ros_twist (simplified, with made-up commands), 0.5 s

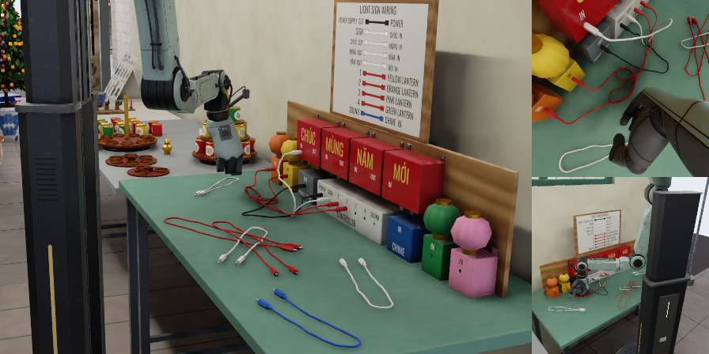R 235 478 79, -10 64 -76, 36 -69 -63, 9, tips 22 37 129, 23 77 131, 8 52 89, -14 48 79. Base. Camera 313 -1598 546, 1 97 -23, 100 -1 2

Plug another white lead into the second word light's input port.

twist: {linear: {x: 0.064, y: -0.222, z: -0.004}, angular: {x: -0.07, y: -0.01, z: 0.44}}
gripper: {position: 0.009}
thumb: {thumb_x: 0.000, thumb_y: 0.000, thumb_z: 0.000}
index: {index_x: 0.000, index_y: 0.000, index_z: 0.000}
middle: {middle_x: 0.000, middle_y: 0.000, middle_z: 0.000}
ring: {ring_x: 0.000, ring_y: 0.000, ring_z: 0.000}
cmd_vel: {linear: {x: 0.000, y: 0.000}, angular: {z: 0.000}}
